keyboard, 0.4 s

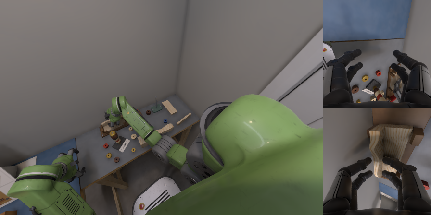R -341 613 399, -54 82 16, 43 44 -79, 24, tips 18 -20 146, 18 20 146, -18 20 146, -18 -20 146. L -418 576 129, -31 87 38, -44 -48 76, 73, tips 18 45 147, 18 -44 147, -18 -44 147, -18 44 147. Base. Camera 671, 0 77 64, 100 0 0

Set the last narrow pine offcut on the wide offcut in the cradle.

R> d10 r35 w2 z4 thumb 0 -2 0 index 0 2 1 middle 0 3 0 ring 0 -3 0
